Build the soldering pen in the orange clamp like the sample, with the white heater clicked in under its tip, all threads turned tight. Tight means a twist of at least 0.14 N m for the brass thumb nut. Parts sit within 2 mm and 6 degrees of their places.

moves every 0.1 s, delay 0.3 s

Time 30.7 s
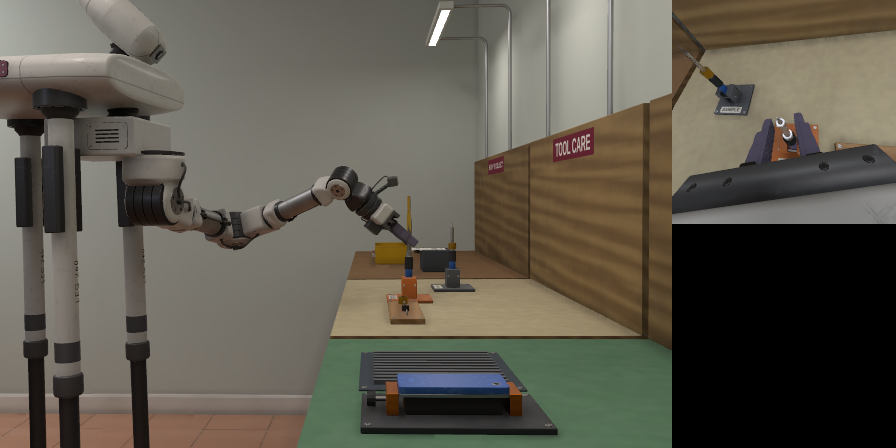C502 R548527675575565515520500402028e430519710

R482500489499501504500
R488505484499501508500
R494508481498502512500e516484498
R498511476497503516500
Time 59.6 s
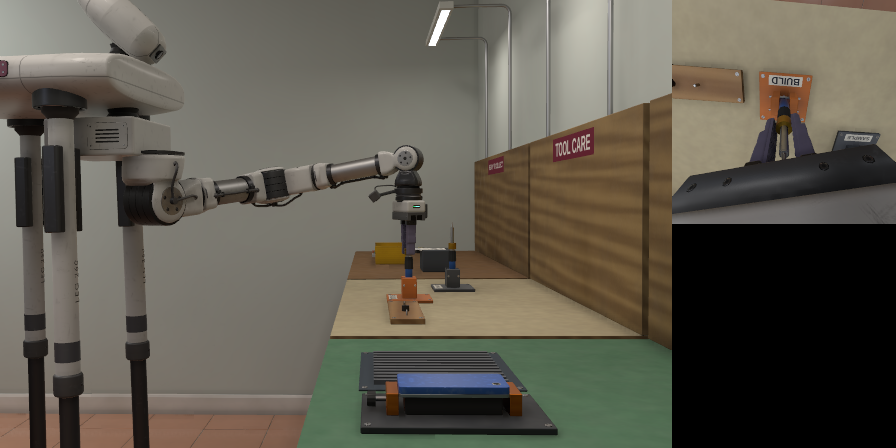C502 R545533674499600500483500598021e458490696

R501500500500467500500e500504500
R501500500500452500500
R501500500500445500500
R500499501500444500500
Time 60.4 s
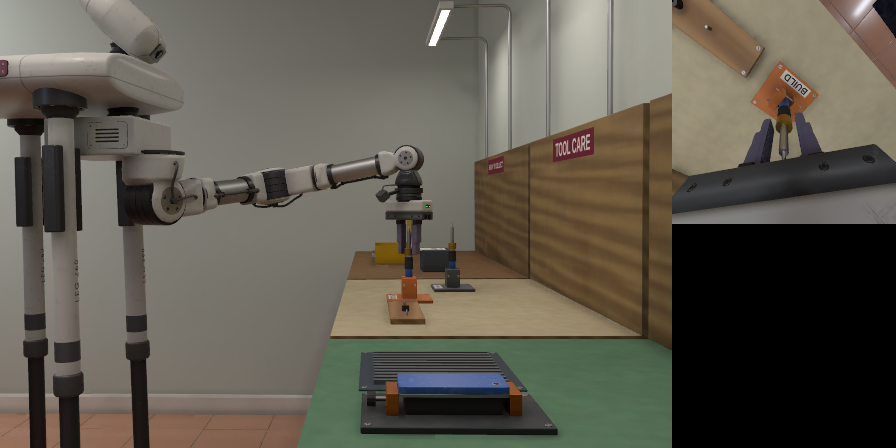C502 R545533674500600499419500558031e458491696

R500500500500444501500
R500500500500445501500
R500500500500445500500
R500500500500444500500
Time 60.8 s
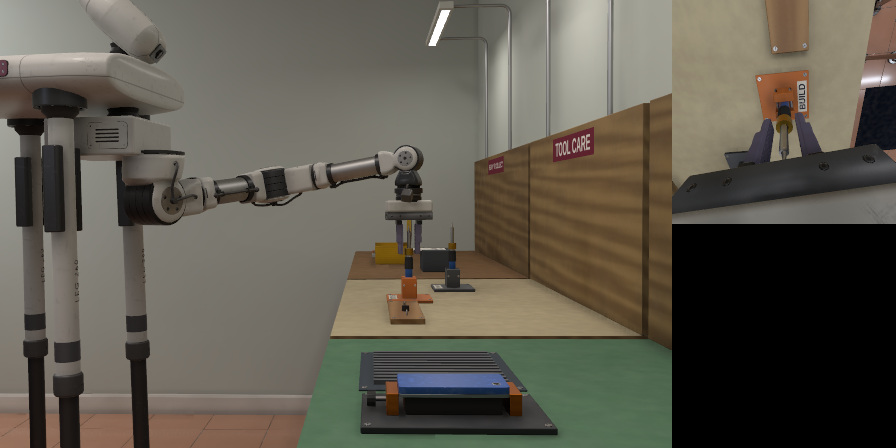C502 R545533674500600499402500482031e458490696

R500500500500444500500
R500500500501445500500
R500500500501445500500
R500500500500444500500
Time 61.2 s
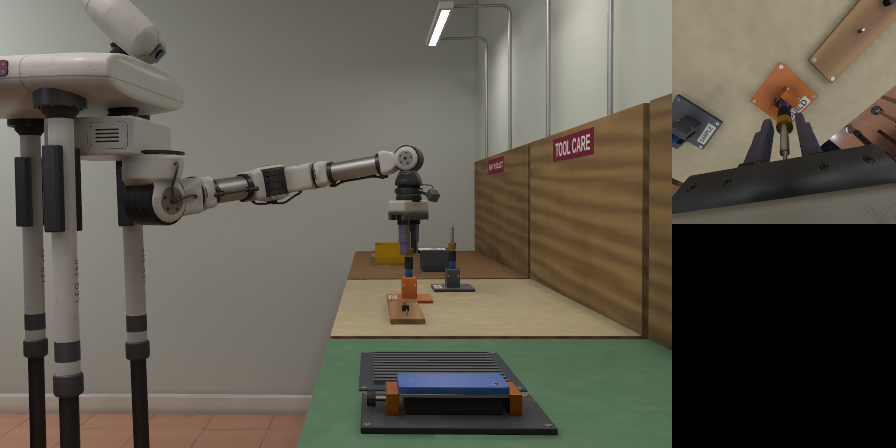C502 R545533674500600499445499416031e458488696

R500500500500444500500
R500500500500444500500
R500500500500445500500e500501500
R500500500500445500500
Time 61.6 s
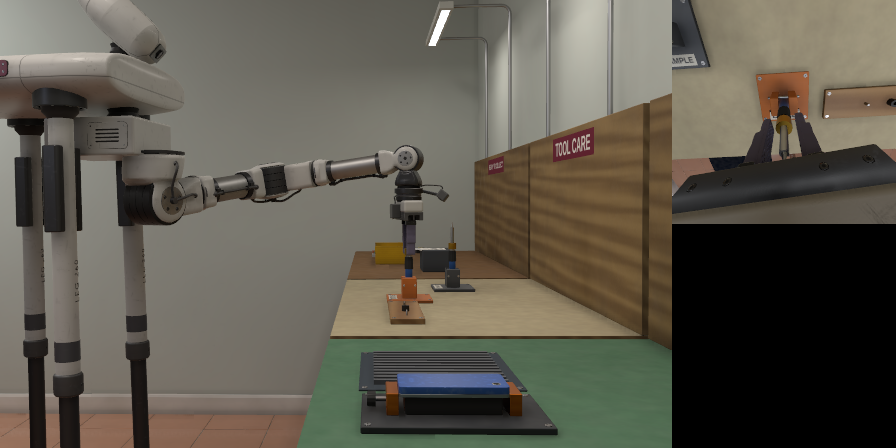C502 R545533674500600499522499402031e458487696

R500500500500444501500
R500500500500447501480
R500500500500459500500
R500500500500473500500
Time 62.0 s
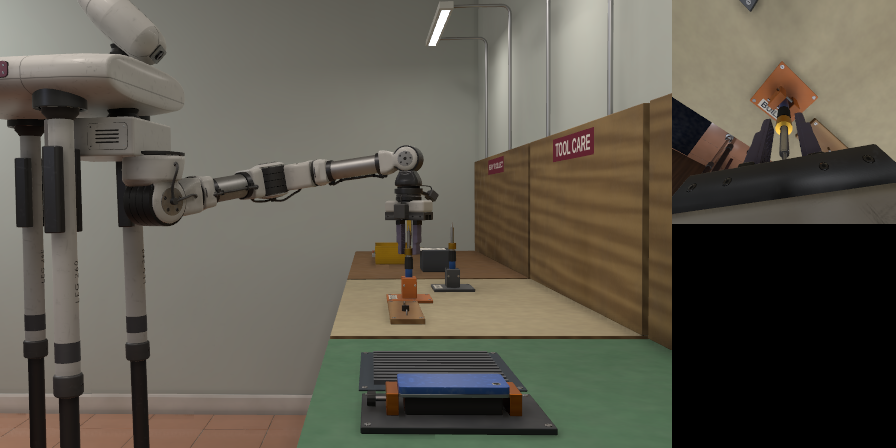C502 R545533674500600499585500448031e458487696

R500500500500487500500
hold
hold
hold
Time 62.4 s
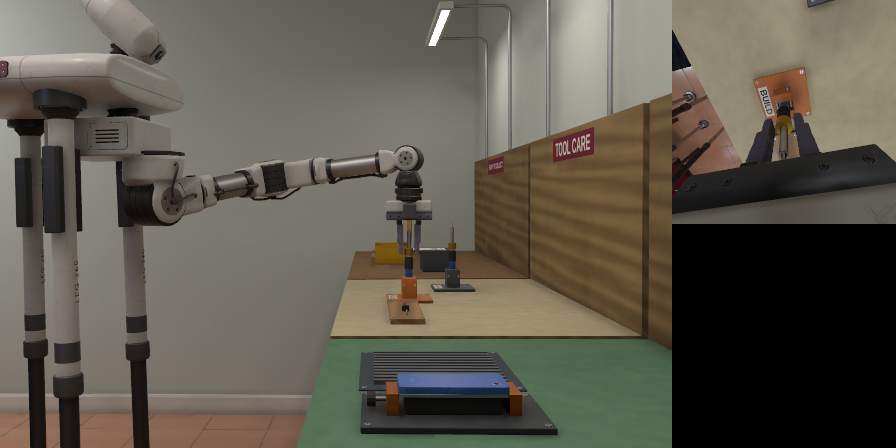C502 R545533674500600499600500498022e458485696

hold
R500501500500523500500
R500501500500546500500
R500501500500556499500
R500501500500557499500
R500501500500558500500
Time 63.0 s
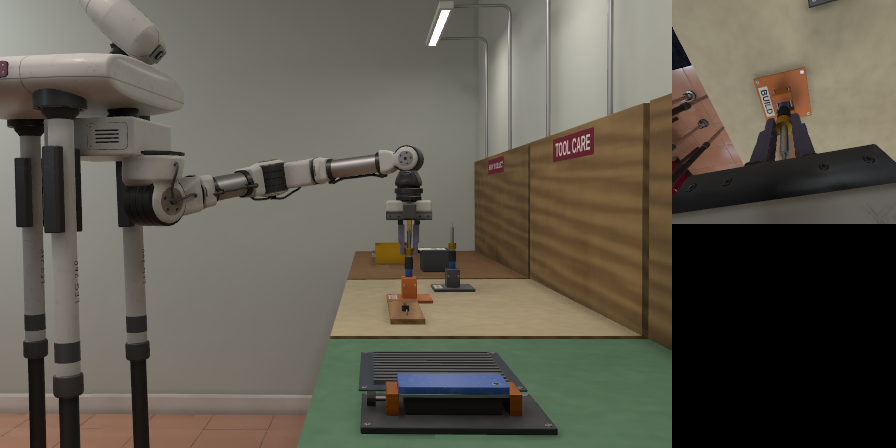C502 R545533674500600499599500488021e458485696

R500500500500558500500
R500500500499557500500
R500500500499557500500
R500500500500557500500
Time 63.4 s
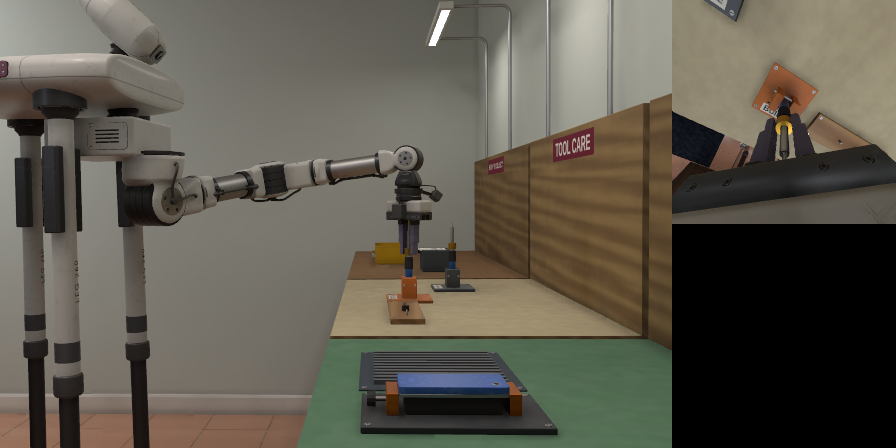C502 R545533674500600500558500419021e458486696

R500500500500557500500
R500500500500557500500
R500500501500558500500e499507501
R500500501499558500500
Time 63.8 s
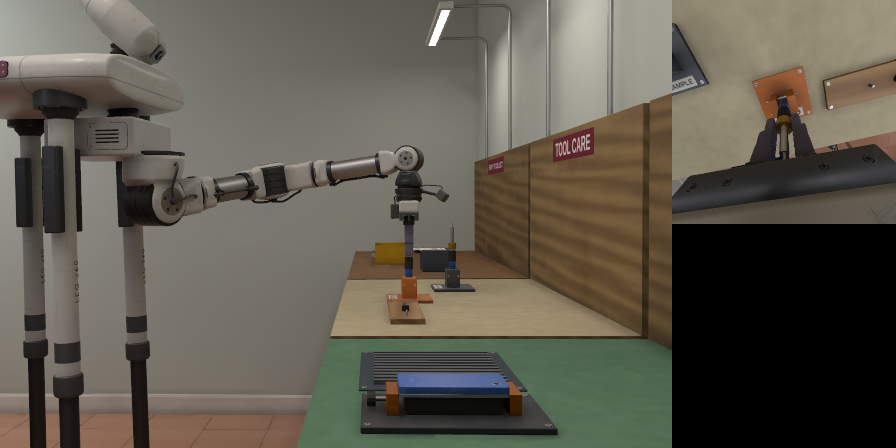C502 R545533674500600499480499402021e458487696

R500500501499557500500
R500500501500557500500
R500500501500557499500
R500500501500557499500
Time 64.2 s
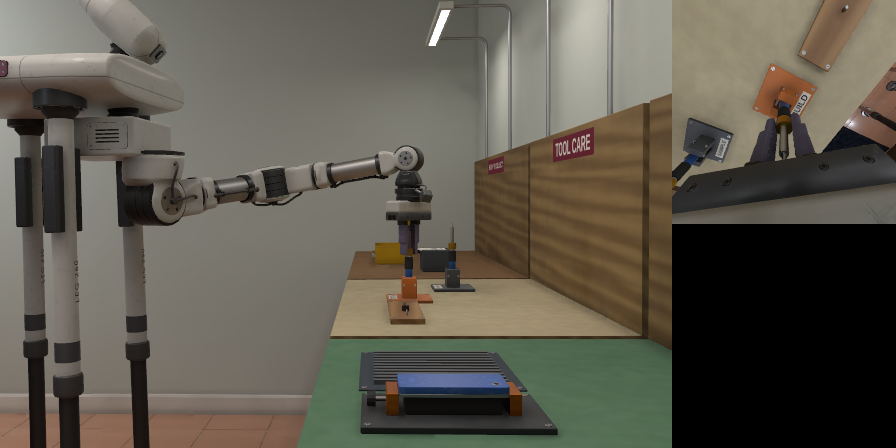C502 R545533674500600499414499449021e458489696

R501500501500557500500
R501500501500558500500
R501500501500558499500
R501500501500557499500
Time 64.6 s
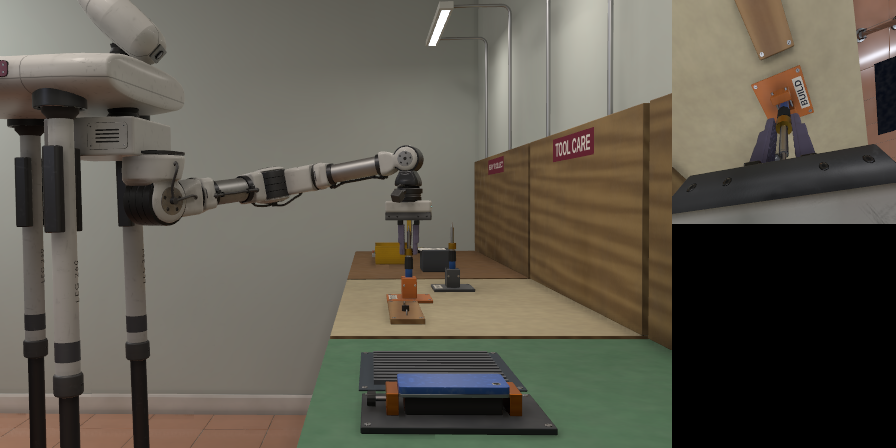C502 R545533674500600499404500528021e458490696

R501500501500554499500
R501500501500542499500
R501500501500526500510
R501500500500506500500
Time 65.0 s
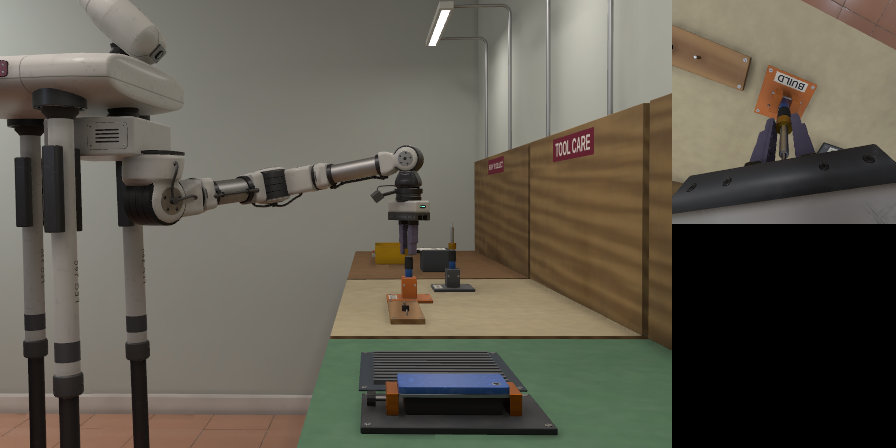C502 R545533674500600499456500590021e458490696

R501500500500487500500
R501500500500467500500
R500500500500452500500e501502500
R500500500500446500500
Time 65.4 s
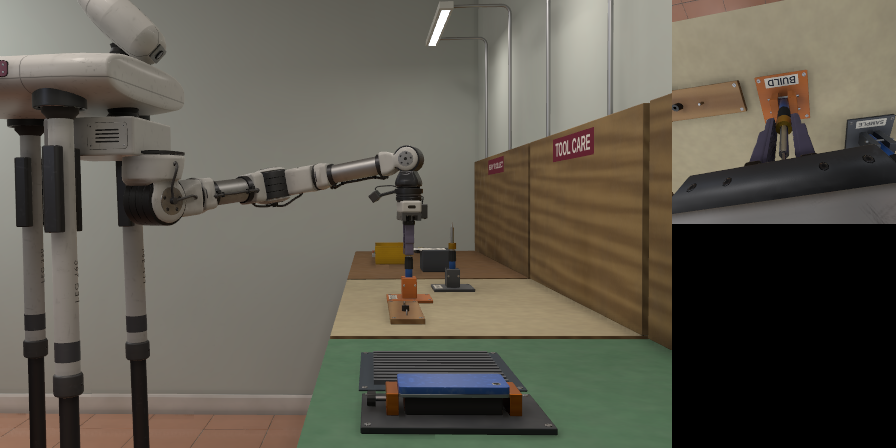C502 R545533674499600500495500600024e458490696

R500500500500445500500
R500500500500444500500
R500500500500444500500
R500500500500444500500
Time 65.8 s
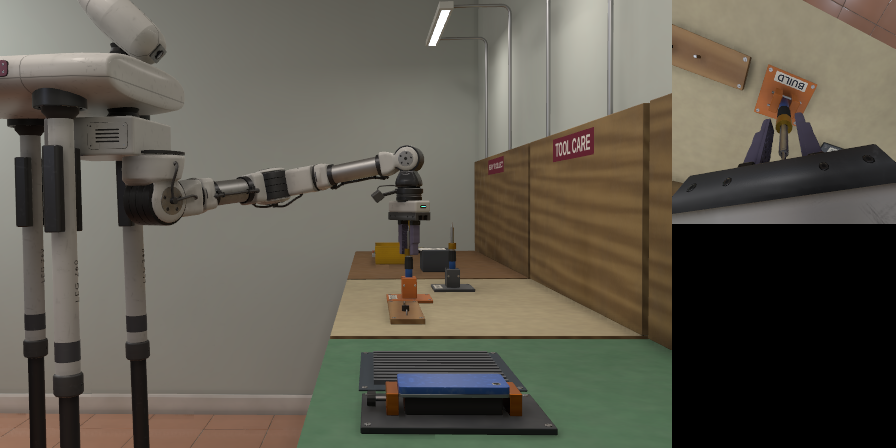C502 R545533674500600499439500580031e458491696

R500500500501445500500
R500500500500445501500
R500500500500444500500
R500500500500444500500
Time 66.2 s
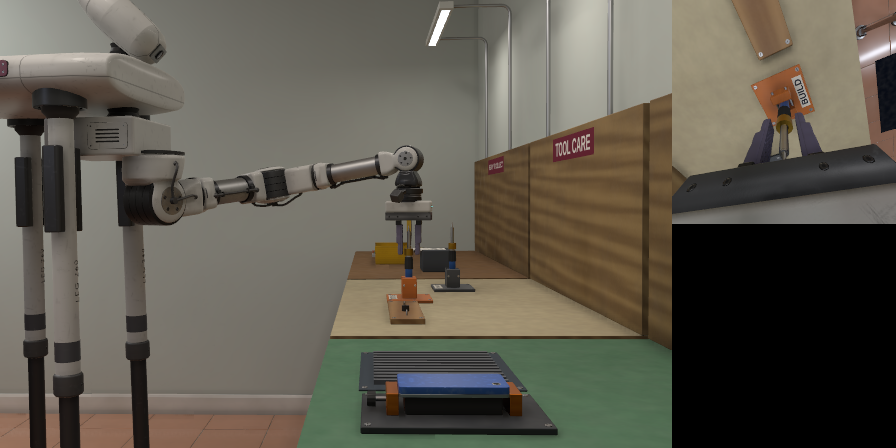C502 R545533674500600499401500511031e458490696

R500500500500445500500
R500500500500445500500e501502500
R500500500500444500500
R500500500500444500500
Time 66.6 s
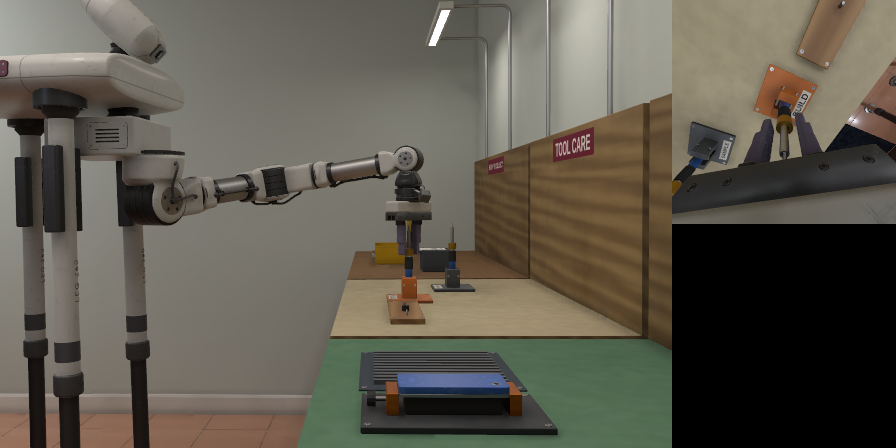C502 R545533674500600499423500436031e458488696

R500500500500444501500
R500500500500444501500
R500500500500445500500
R500500500501445500500
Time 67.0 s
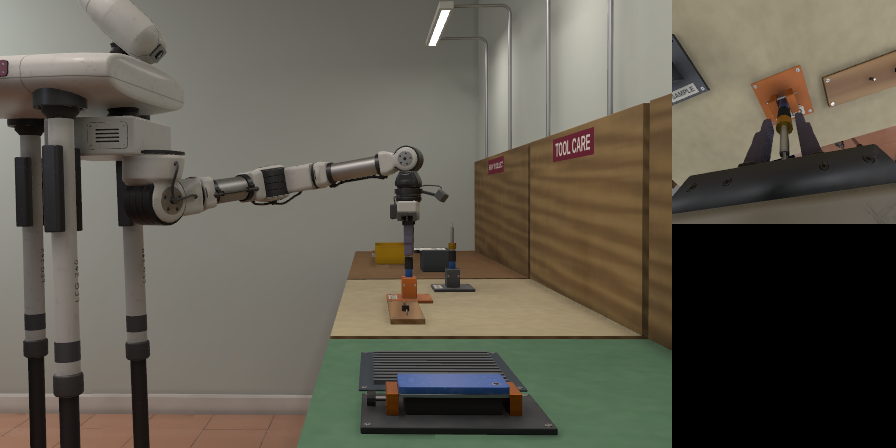C502 R545533674500600499492499400031e458489696

R500500500500444500500
R500500500500444500500
R500500500500447501480
R500500500500459501500
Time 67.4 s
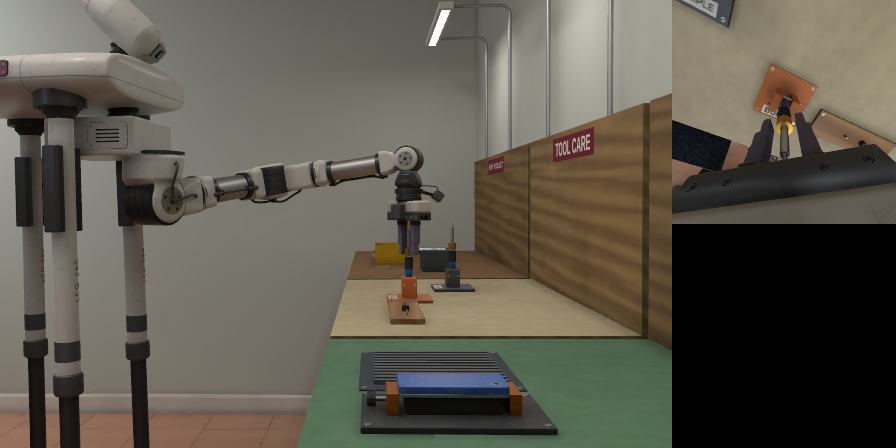C502 R545533674500600499566500425031e458487696

R500500500500474500500
R500500500500487500500
hold
hold
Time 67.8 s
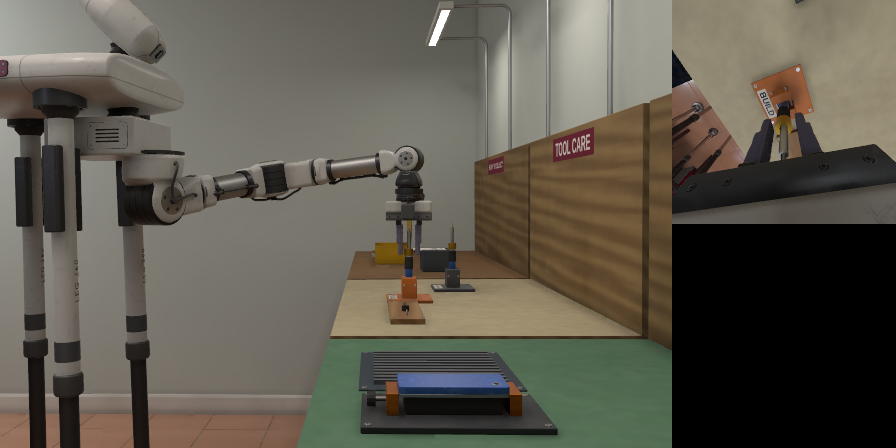C502 R545534674499600499599500488031e458486696

hold
hold
R500500500500522499500
R500500500500544499500
R500500500500554500500
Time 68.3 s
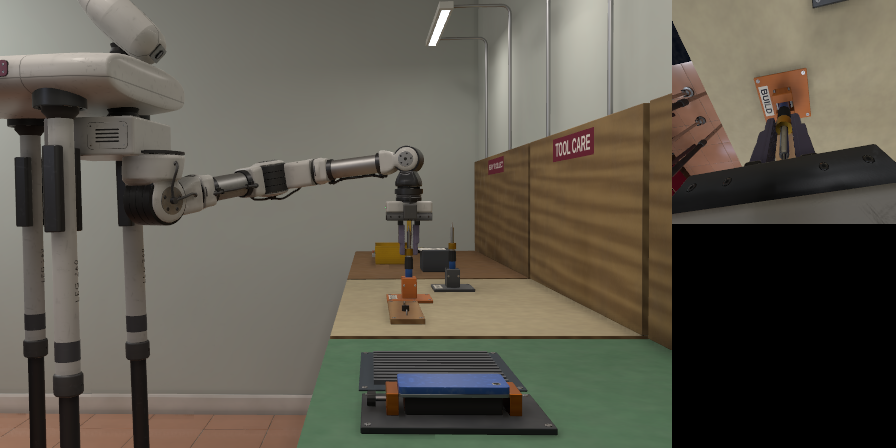C502 R545534674499600499600501500021e458485696

R500500500500554500500
R500500500500554500500
R500500500500554500500
R500500500500554499500
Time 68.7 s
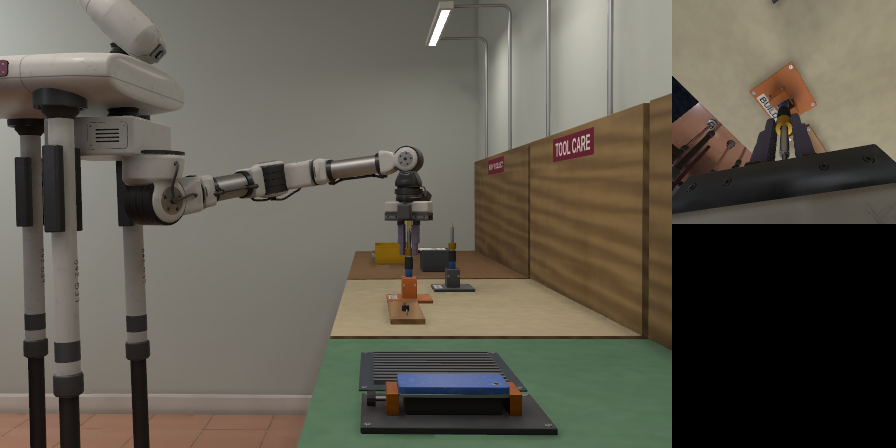C502 R545534674500600499588500452021e458486696

R500500500499554499500
R500500500499554500500e501506500
R500500500500554500500
R500500500500554500500
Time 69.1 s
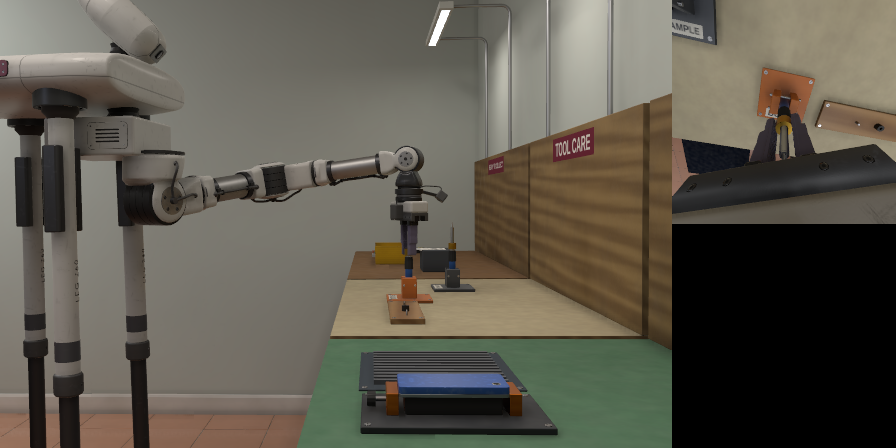C502 R545534674500600500529500404021e458487696

R500500500500555500500
R500500501500555500500
R500500501500554500500
R500500501500554500500
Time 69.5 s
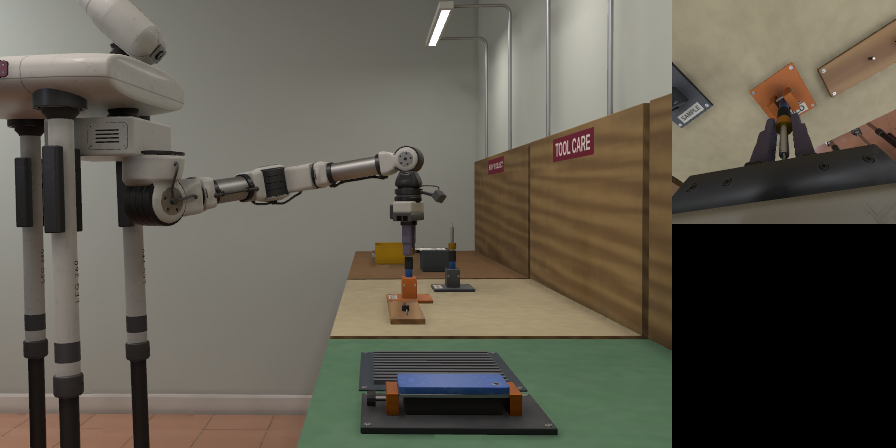C502 R545534674500600499453499412021e458489696

R500500501499554500500
R500500501499554500500
R501500500500554500500
R500500500500555500500
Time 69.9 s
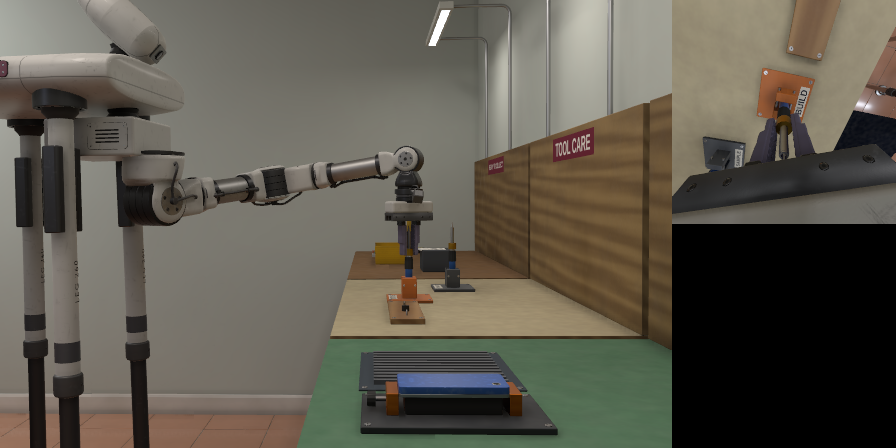C502 R545534674500600500404500471021e458489696

R500500500500553500500
R500500500500540499500
R500500500500527500500e501505500
R500500500500520500500
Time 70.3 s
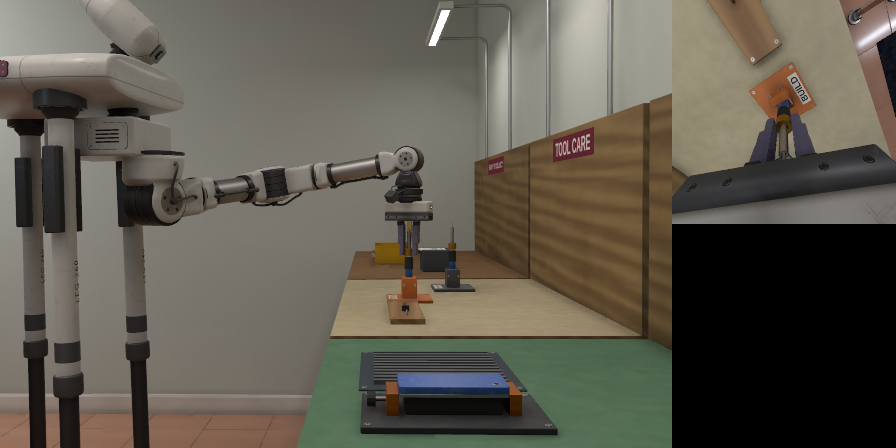C502 R545534674500600499412500547021e458490696

R500500500500518500500
R500500500500518500500
R500500500500521500500
R500500500500533500500
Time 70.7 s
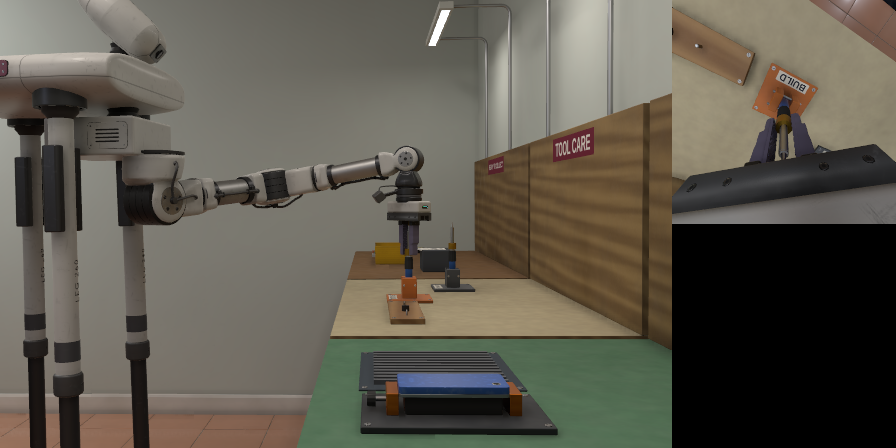C502 R545534674500600499442500581021e458491696

R500500500500542500500
R500500500500531500500
hold
hold
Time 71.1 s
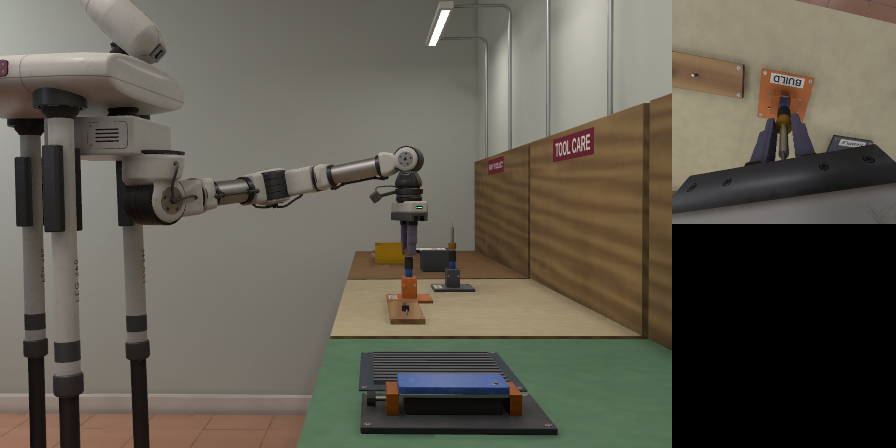C502 R545534674500600500472500596021e458491696

hold
R500500500500501500500
R500500500500502500500
hold
hold
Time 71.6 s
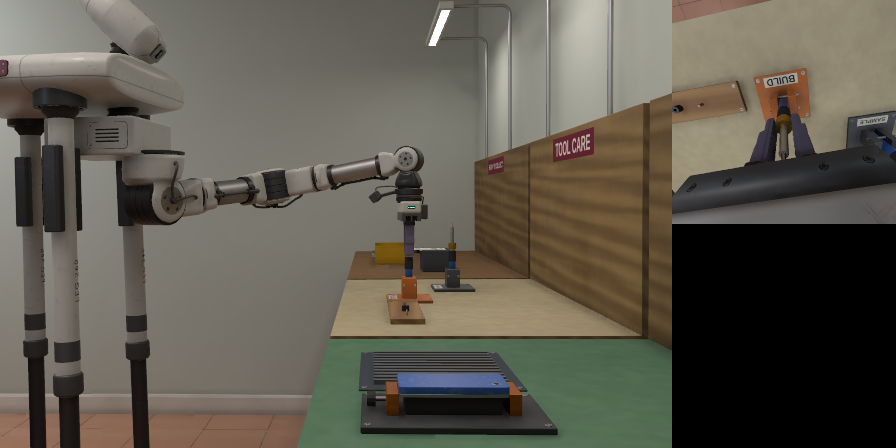C502 R545534674500600500499500600021e458491696

R500500500500508500500
R500500500500515500500
R500500500500512500500
hold
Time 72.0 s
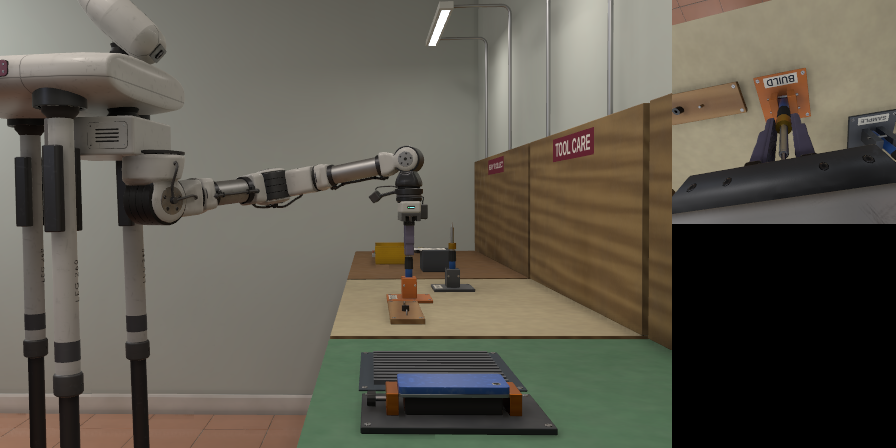C502 R545534674500600500501500600021e458491696

hold
R500500500500500500510
hold
hold
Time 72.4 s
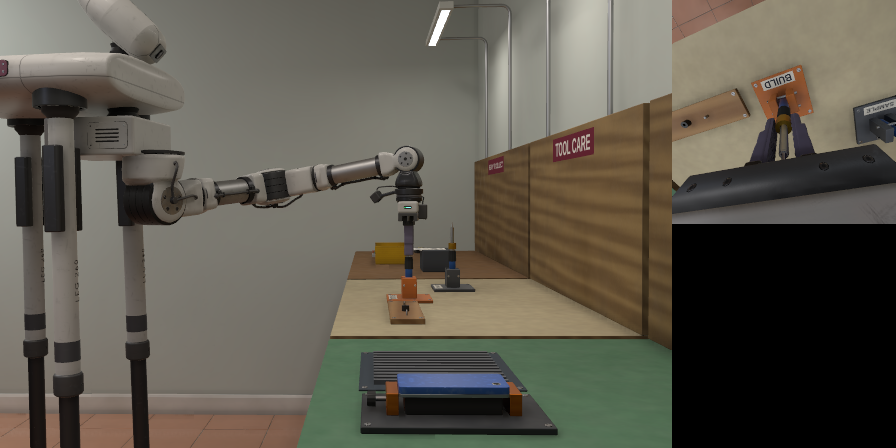C502 R545534674500600500515500599021e458491696

hold
hold
hold
R500500500500496500500
R500500500500480500500
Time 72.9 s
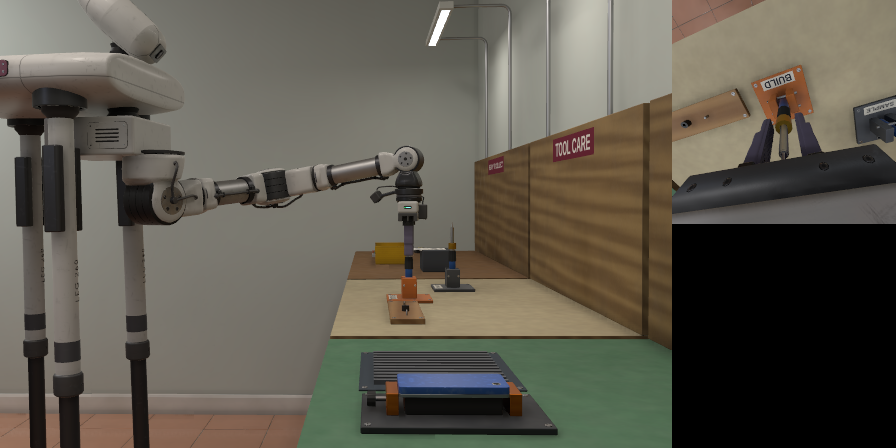C502 R545534674500600500515500599031e458491696

R500500500500463500500
R500500501500451500500
R500500500500446500500
R500500500500445500500
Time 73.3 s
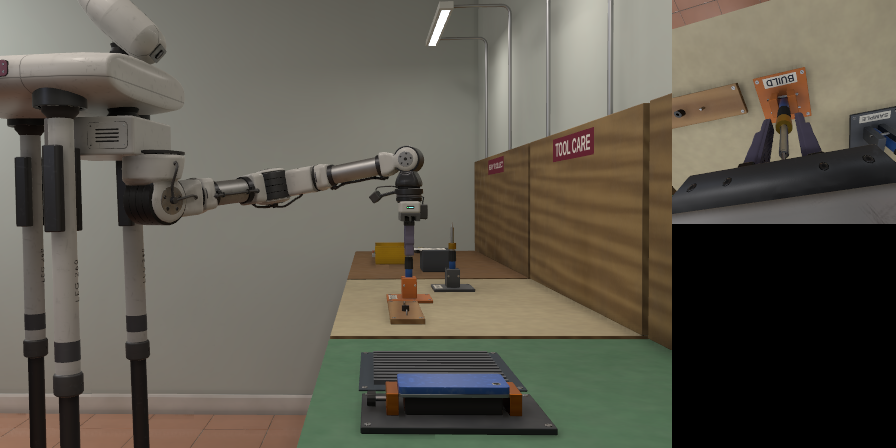C502 R545534674500600500496500600031e458491696

R500500500500445500500
R500500500500445500500
R500500500500444500500e500501500
R500500500500444500500
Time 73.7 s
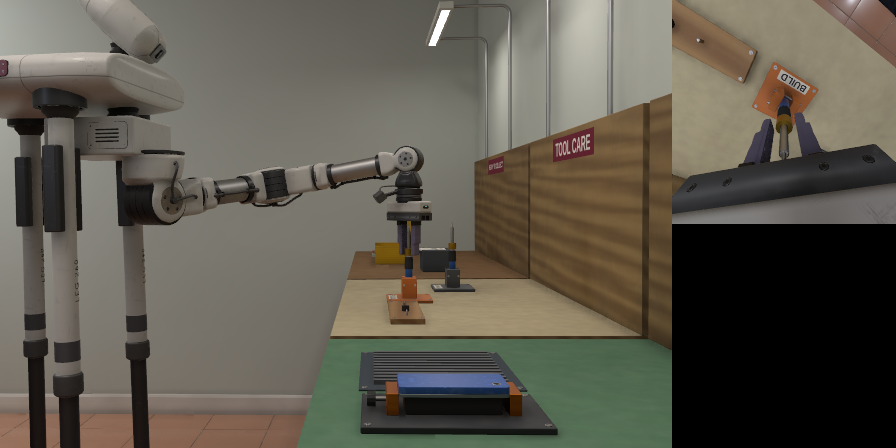C502 R545534674500600500428500569031e458490696

R500500500500445500500
R500499500500445500500
R500500500500446500469
R500500500500456500500
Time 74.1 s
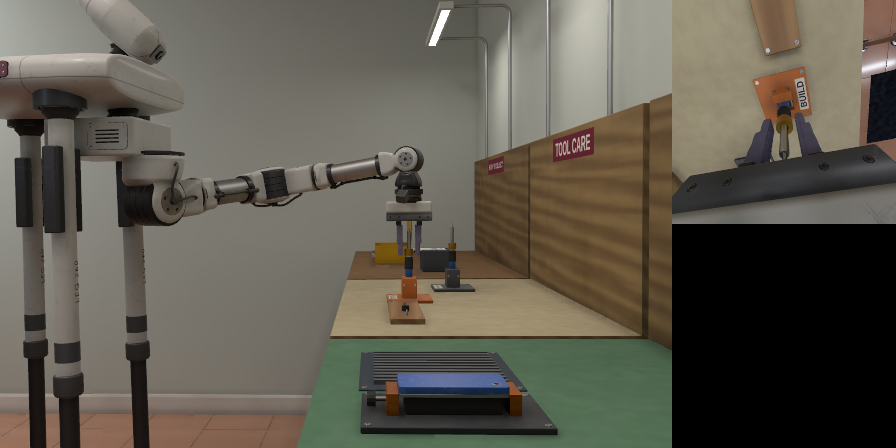C502 R545534674500600500400500496031e458490696

R500500500500468500500
R500500500500483500500
hold
hold
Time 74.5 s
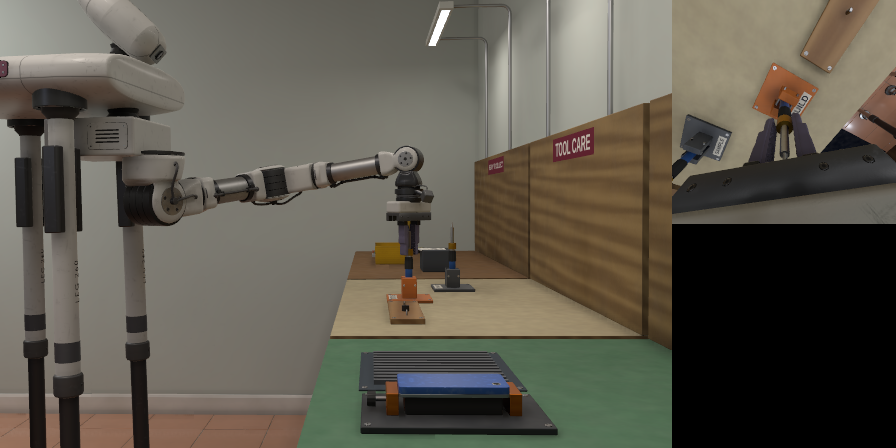C502 R545534674500600500425500433021e458489696

R500500500500500500500
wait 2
R500500501500512500500
R500500501500523500500
R500500500500529500500
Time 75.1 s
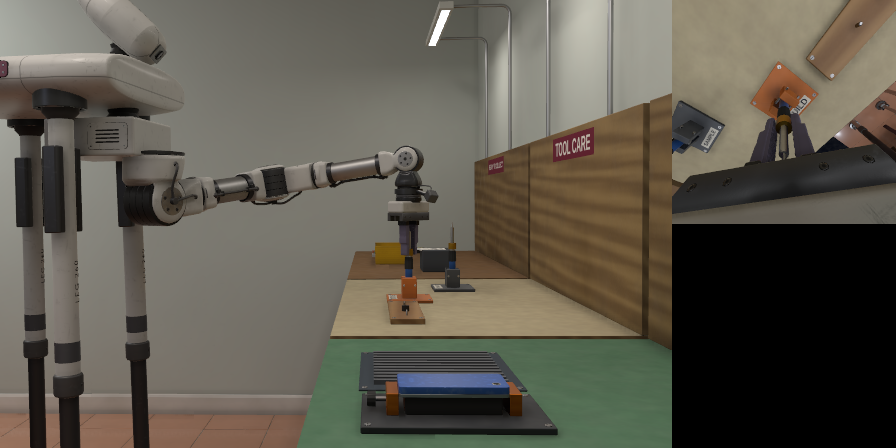C502 R545534674500600500432500426021e458489696

R501500500500528500500
R501500500500522500500
R500500500500514500500
R500500501500510500500
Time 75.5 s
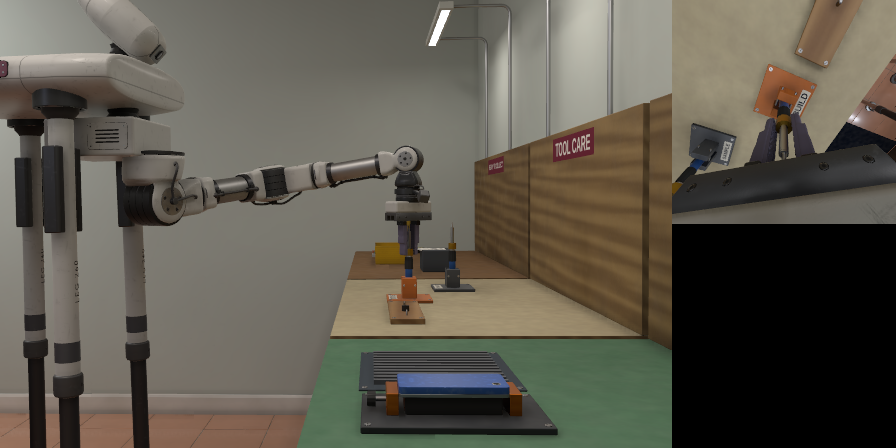C502 R545534674500600500413500451021e458489696

R500500501500510500500
R500500501500510500500
R500500500500498500500
hold
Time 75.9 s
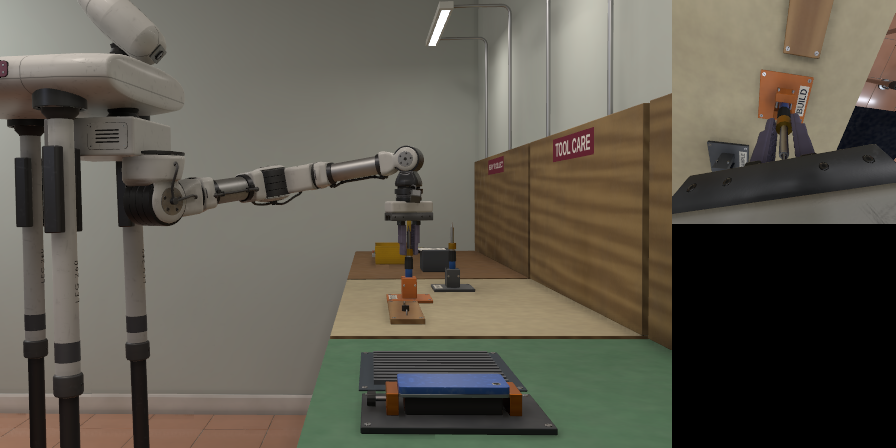C502 R545534674500600499405500470021e458489696

R500500500500496500500
hold
hold
R500500500500506500500
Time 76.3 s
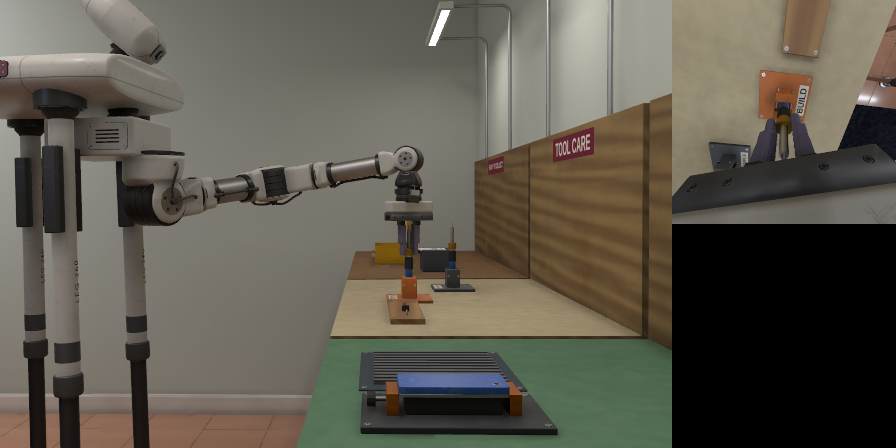C502 R545534674500600499405500470020e458489696

R500500500500512500500
R500500500500510500500
R500500500500505500500
hold
hold
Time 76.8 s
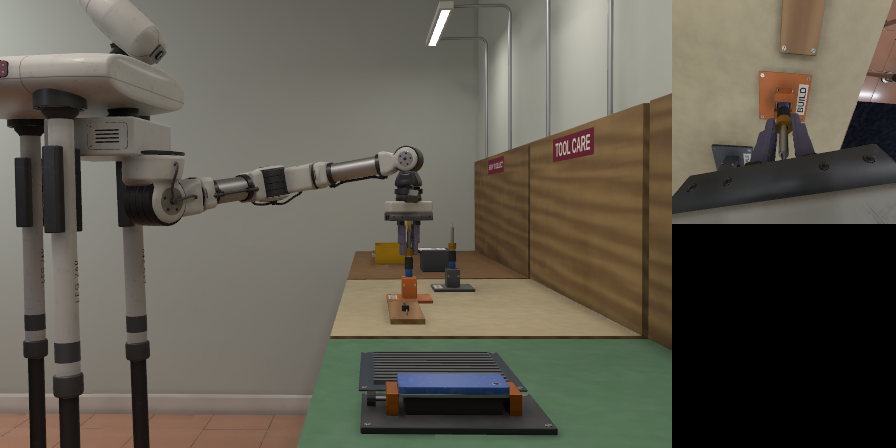C502 R545534674500600499403500477021e458489696

R500500500500500500515
hold
hold
hold
hold
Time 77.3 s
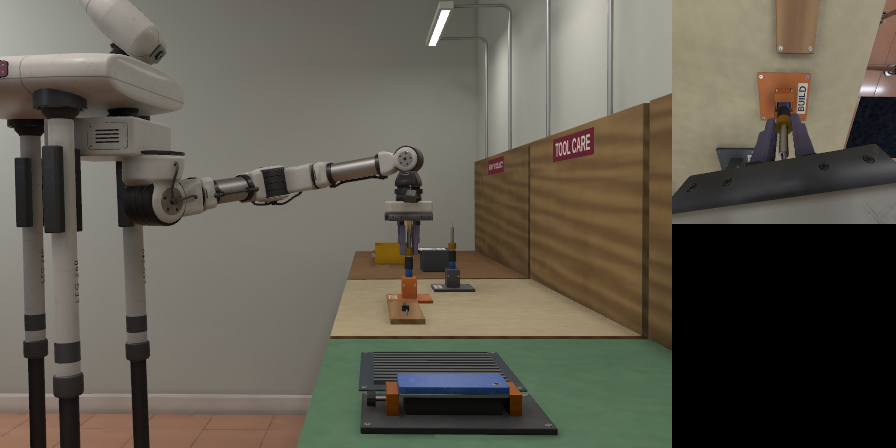C502 R545534674500600500402500481021e458489696

hold
R500499500
R500492500
R500483500
R500469500
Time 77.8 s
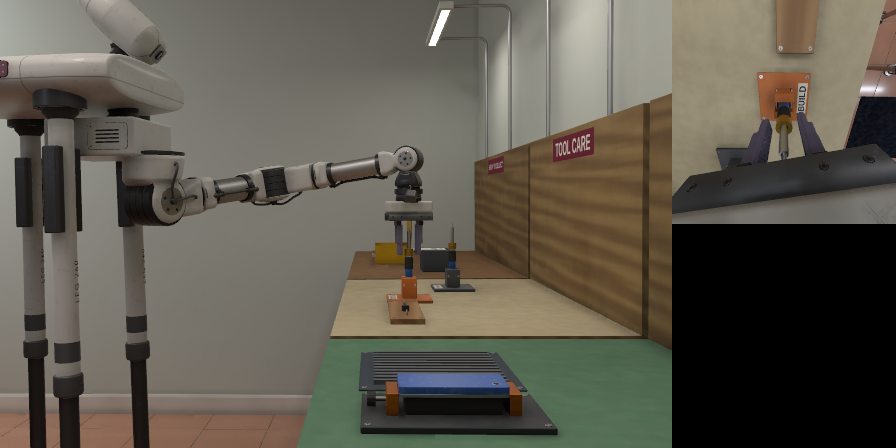C502 R545534674500600500402500481036e458489696

R500458500
R500453500e502467490
R497454499e498466491
R488463496
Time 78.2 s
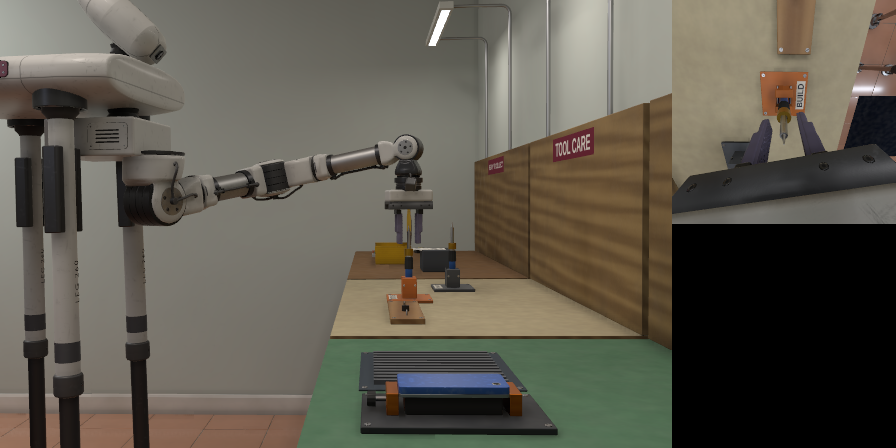C502 R545524674500600499402500481036e458485695

R479476494
R478487494
R482492495
R490497497
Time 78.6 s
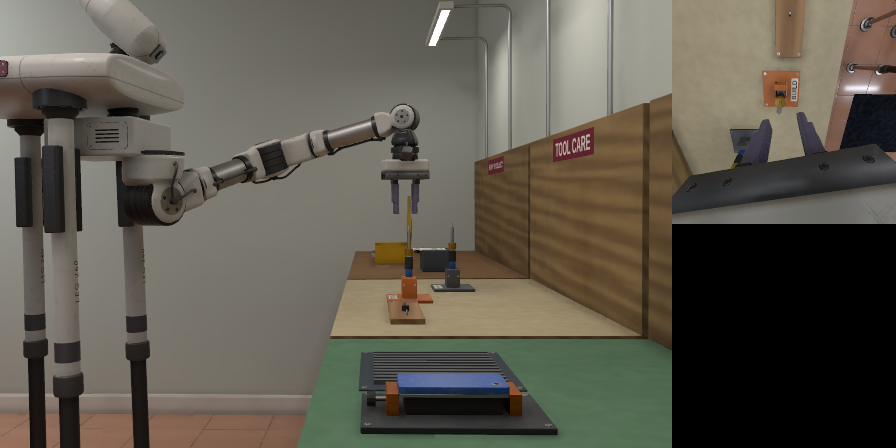C502 R542507673500600500402500481036e457473693

R496499499
hold
hold
hold
